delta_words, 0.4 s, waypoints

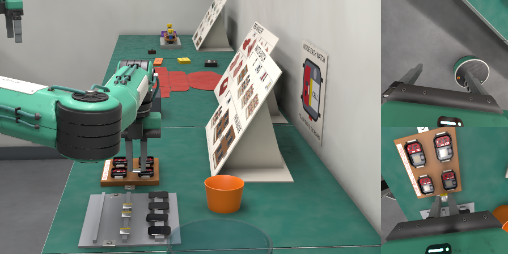R -121 486 1274, -1 100 0, 100 1 4, 18. L -577 296 1952, 0 100 0, 47 0 -88, 110. Base. Camera 537, 0 30 96, 100 0 0

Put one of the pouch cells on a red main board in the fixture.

R right 10 down 1 away 90 ccw 1 close 5 L right 0 tipaway 0 B500500500
